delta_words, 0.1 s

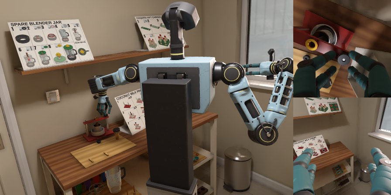R 539 247 1171, -23 20 95, 97 9 22, 112, tips 19 -66 131, 19 66 131, -19 66 131, -19 -66 131. L -353 567 1584, 0 100 0, 53 0 85, 25, tips 19 21 131, 19 -20 131, -19 -20 131, -19 21 131. Base. Camera 1588, -2 29 96, 100 8 0

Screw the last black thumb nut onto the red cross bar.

R right 0 tipaway 0 L left 4 up 11 near 32 ccw 11t500500500i500500500m500500500r500500500 B500500500
